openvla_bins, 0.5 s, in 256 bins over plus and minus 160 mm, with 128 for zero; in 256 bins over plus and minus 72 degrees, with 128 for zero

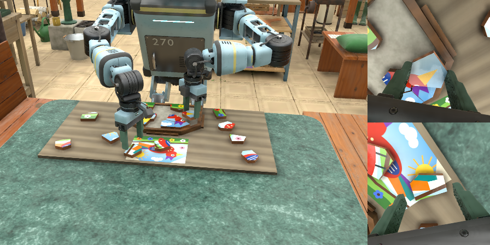R -171 58 1190, -1 87 50, -48 43 -77, 74. L 29 -41 1359, -3 87 49, 60 41 -69, 53. Base. Camera 716, 2 -87 -50

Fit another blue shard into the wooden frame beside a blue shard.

127 146 139 129 127 128 171 127 142 135 128 128 128 101 128 128 128
